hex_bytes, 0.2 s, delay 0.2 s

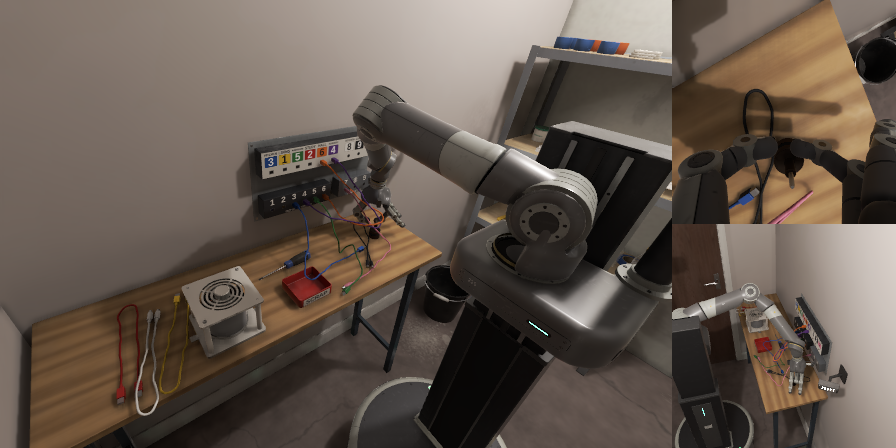R 194 694 1089, 2 99 12, 99 -3 10, 14, tips 0 -20 158, 30 119 162, 0 18 160, -30 119 162. Base. Camera 1562, 4 55 84, 100 -7 0

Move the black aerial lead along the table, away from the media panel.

80B7BA879800800800E87800800800800800800800800800800800800800800800
